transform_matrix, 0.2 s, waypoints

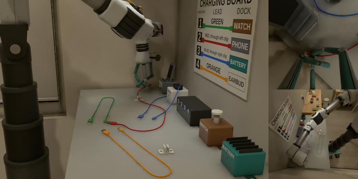R 587 129 1, 16 3 -99, -99 3 -16, 31, tips 0 53 154, 4 -2 172, -7 1 172. Base. Camera -8 -1017 362, 40 88 -27, 91 -41 0
matrix: -0.024 -0.987 0.157 0.587 -0.999 0.028 0.026 0.129 -0.030 -0.156 -0.987 0.001; gripper: 0.031; thumb: 0.000 0.053 0.154; index: 0.004 -0.002 0.172; middle: -0.007 0.001 0.172
base: 0.000 0.000 0.000

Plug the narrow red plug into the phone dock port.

matrix: -0.171 -0.980 0.097 0.574 -0.985 0.167 -0.053 0.110 0.035 -0.105 -0.994 0.006; gripper: 0.029; thumb: 0.000 0.053 0.155; index: -0.006 -0.002 0.166; middle: 0.002 -0.002 0.168
